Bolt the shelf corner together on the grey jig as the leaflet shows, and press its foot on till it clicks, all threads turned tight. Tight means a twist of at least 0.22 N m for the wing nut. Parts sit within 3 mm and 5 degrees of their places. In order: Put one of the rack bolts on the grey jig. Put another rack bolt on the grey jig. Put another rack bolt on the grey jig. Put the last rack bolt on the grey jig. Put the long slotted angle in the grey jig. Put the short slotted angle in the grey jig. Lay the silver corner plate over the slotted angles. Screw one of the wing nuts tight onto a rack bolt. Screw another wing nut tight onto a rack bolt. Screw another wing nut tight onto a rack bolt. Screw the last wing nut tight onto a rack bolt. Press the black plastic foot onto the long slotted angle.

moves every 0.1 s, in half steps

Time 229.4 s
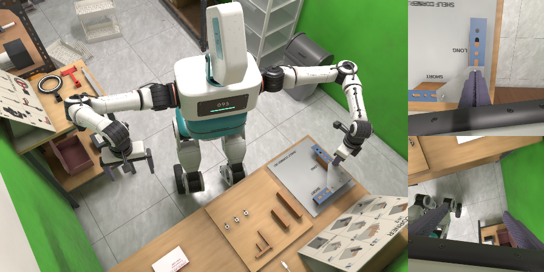C558 R441753373500600500402500479128e394719421 L650806413500600500577500564003e654742487

L500504500500612500500
L500504500500604500500
L500504500500564500500
L500504500500522500500
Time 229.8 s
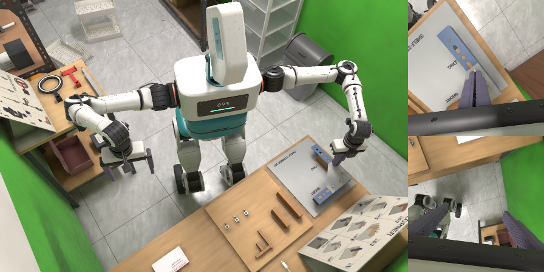C558 R441753373500600500402500479128e394719421 L650806413500600500600500510003e654742487

hold
hold
L500504500500502500524
hold
hold
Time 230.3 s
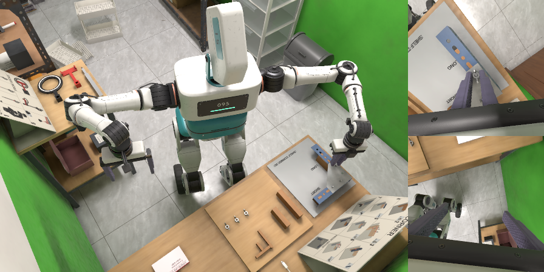C558 R442753373500600500402500479128e394719421 L650806413500600500600500508026e654742487

hold
hold
hold
L500492500500472500500
L500480500500426500500
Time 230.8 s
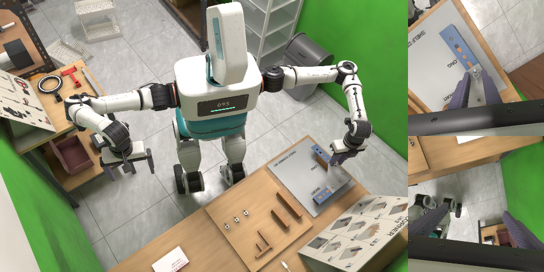C558 R442753373500600500402500479128e394719421 L650805413500600500597500525027e654742487

L500478498500394500500
L500488498500384500500
L500498500500382500500
L500500500500382500500
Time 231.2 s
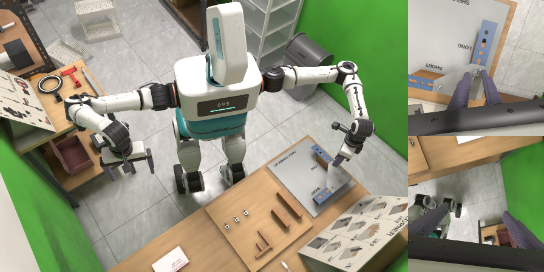C558 R442753373500600500402500479128e394719421 L650803412500600500543500590027e655742487

L500500500500382500500
L498500500500382500500
L500500500500382500500
L500500500500382500500
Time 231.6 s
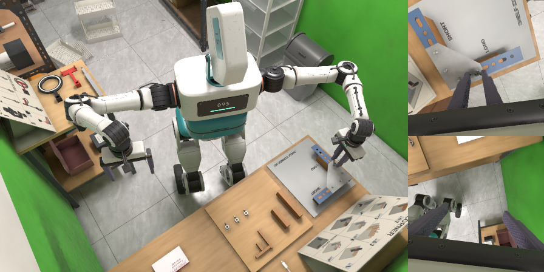C558 R442753373500600500402500479128e394719421 L650803413500600500456500590027e655742487

L500500500500382500500
L500500500500382500500
L500500500500382500500
L500500500500384500500
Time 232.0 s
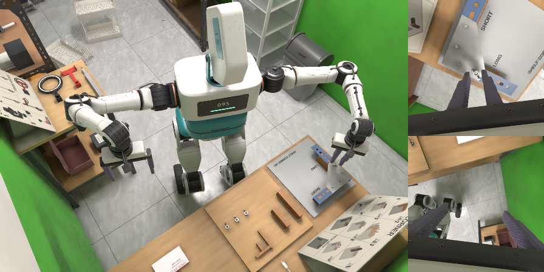C558 R442753373500600500402500479128e394719421 L650802412500600500402500522027e655743487

L500502500500384500500
L500500500500382500500
L500500500500382500500
L500500500500382500500
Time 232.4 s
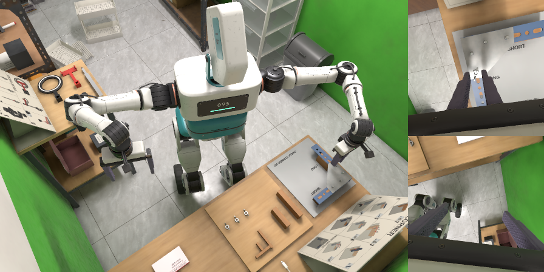C558 R442753373500600500402500479128e394719421 L650803412500600500422500438027e655743487

L500500500500382500500
L500500500500382502500e498496500
L500500500500382500500
L500500500500382500500
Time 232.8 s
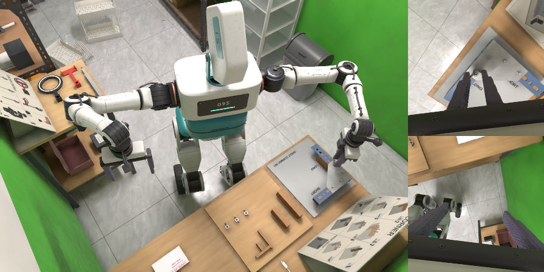C558 R442753373500600500402500478128e393719421 L650803413500600501500501400027e655742487

L500500500498384500500
L500500500498384500500
L500502500500382500500
L500504500500382500500
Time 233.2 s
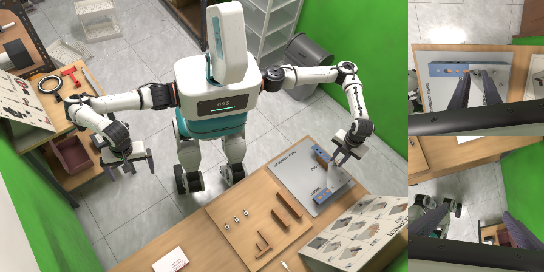C558 R442753373500600500402500479128e393719421 L650803412500600500578500437027e655742487

L500510500500410500500
L500514500500456500500
L500514500500488500473
hold
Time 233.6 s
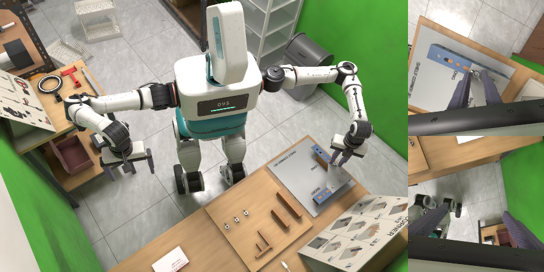C558 R442753373500600500402500479128e393719421 L650806412500600500593500464027e655743487

hold
hold
hold
hold
hold
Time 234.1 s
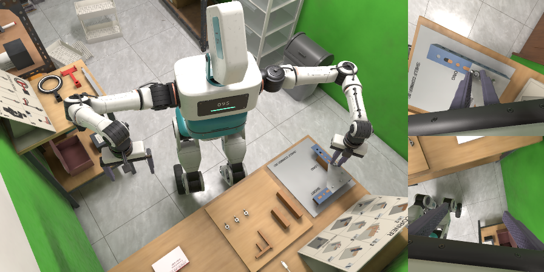C558 R442753373500600500402500479128e393719421 L650805412500600500593500463010e655743487

hold
hold
hold
L500500500500528500500
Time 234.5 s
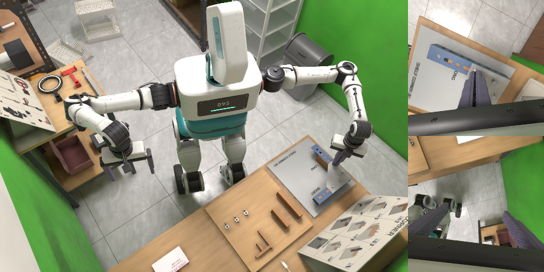C558 R442753373500600500402500479128e393719421 L650805413500600500593500463003e655743487

L500500500500574500500
L500500500500606500500
L500500500500616500500
L500500500500618500500
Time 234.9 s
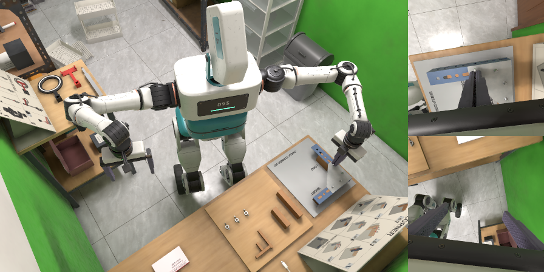C558 R442753373500600500402500479128e393719421 L650806413500600500547500412003e654743487

L500500500500618500500
L500500498500618500500
L500500498500618500500
L500500498500618500500e502500498
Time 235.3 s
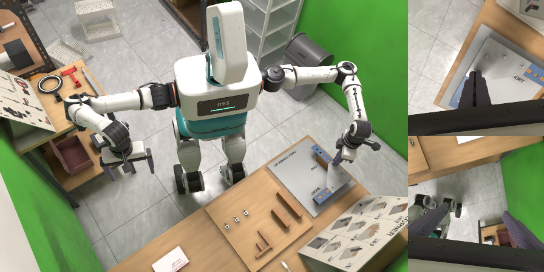C558 R442753373500600500402500479128e393719421 L650806413500600500461500408003e655743487

L500500498500618500500
L500500498500618500500
L500500498498618500500e500500500
L500500498498618500500e500500502
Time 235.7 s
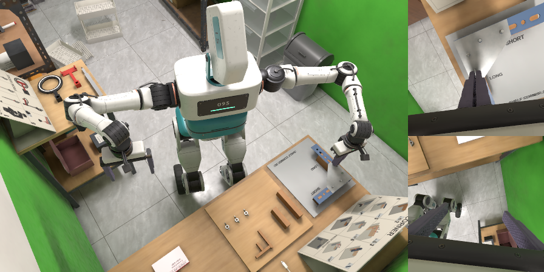C558 R442753373500600500402500478128e393719421 L650806413500600501404500473003e655743487

L500500498498618500500e500500500
L500500498500618500500e500500500
L500500498500618500500
L498500498498618500500e500500500
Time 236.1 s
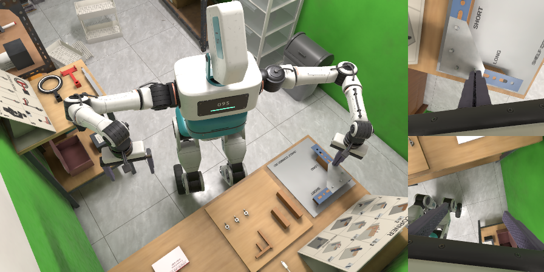C558 R442753373500600500402500479128e393719421 L650806413500600501419499558003e655743487

L498500498498618500500e500500502
L498500498498618500500e500500500
L498500498500618500500e500500500
Re502500500 L498500498500618500500e500492502
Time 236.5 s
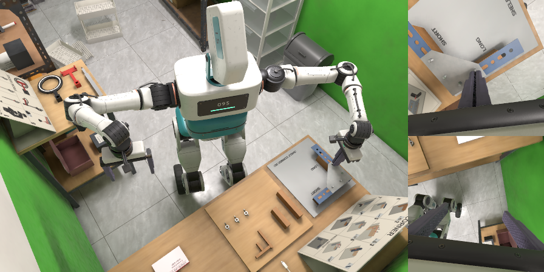C558 R442753373500600500402500479128e393719421 L650806413500600501495499600003e655743487

L498500500498618502500
L498500500498622502500
L498500500500620500500
L500500500500618500500
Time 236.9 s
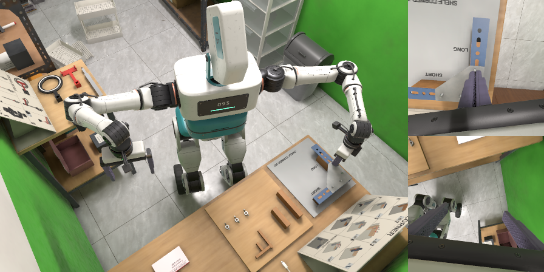C558 R442753373500600500402500479128e393719421 L650806413501600500575500567003e655742487

L500500500500618502500
L500500500500592502500
L500500500500544500500
hold
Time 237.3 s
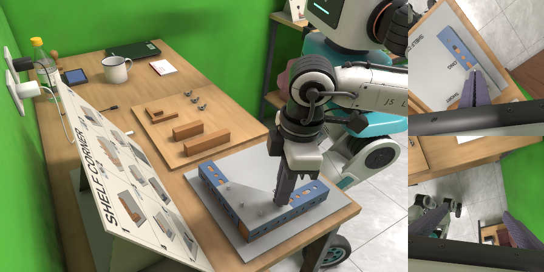C539 R520566556500600500489500599128e572532599 L537619345500600500498500400003e611556332

hold
L500500500500500500524
hold
hold
hold
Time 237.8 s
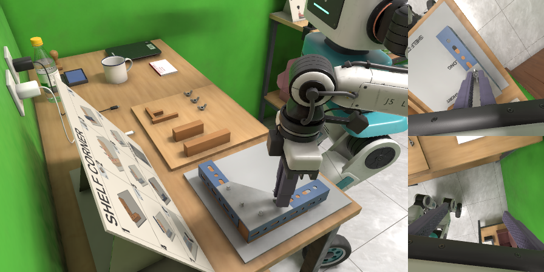C539 R520566556500600500489500599128e572532599 L537619345500600500498500400024e611556332

hold
hold
L500498500500492500500
L500490500500450500500
